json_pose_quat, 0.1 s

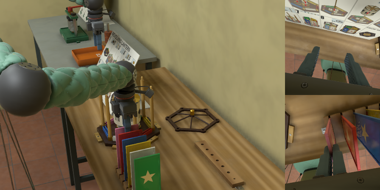R 541 -418 174, 0 0 -100, 0 -100 0, 4. L 607 223 272, 0 0 -100, 0 -100 0, 50. Base. Camera 192 -1670 920, 28 86 -43, 94 -33 -4
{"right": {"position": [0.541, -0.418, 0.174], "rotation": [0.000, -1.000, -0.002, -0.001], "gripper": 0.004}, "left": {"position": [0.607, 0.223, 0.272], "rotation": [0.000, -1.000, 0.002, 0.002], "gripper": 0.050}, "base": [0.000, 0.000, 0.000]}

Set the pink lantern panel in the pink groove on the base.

{"right": {"position": [0.541, -0.418, 0.179], "gripper": 0.000}, "left": {"rotation": [0.000, -1.000, 0.002, 0.001]}}
